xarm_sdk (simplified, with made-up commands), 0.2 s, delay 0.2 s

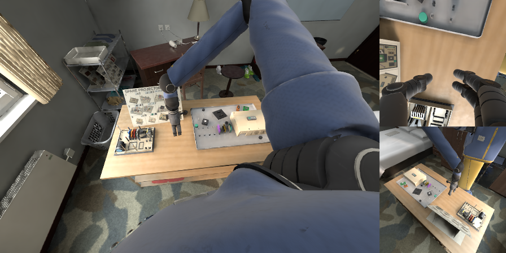R 628 -173 937, 1 -1 -100, -98 20 -1, 46, tips 0 -35 177, 15 34 179, -15 34 179. Base. Head -26 53. Camera 125 -38 1646, 54 -26 -80, -43 -90 0
arm.set_servo_cartesian([628.5, -173.0, 937.5, -179.2, -0.2, -101.3])
arm.set_gripper_position(257)
arm.move_thumb(0.0, -35.0, 176.8)
arm.move_index(15.2, 33.6, 178.6)
arm.move_middle(-15.2, 33.6, 178.6)
base.move(0.0, 0.0, 0.0)
head.move(-25.5, 52.7)

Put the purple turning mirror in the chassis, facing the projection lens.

arm.set_servo_cartesian([597.2, -291.4, 928.5, -179.7, -0.5, -71.9])
arm.set_gripper_position(258)
arm.move_thumb(0.0, -35.1, 176.8)
arm.move_index(15.2, 33.3, 178.5)
arm.move_middle(-15.2, 33.3, 178.5)
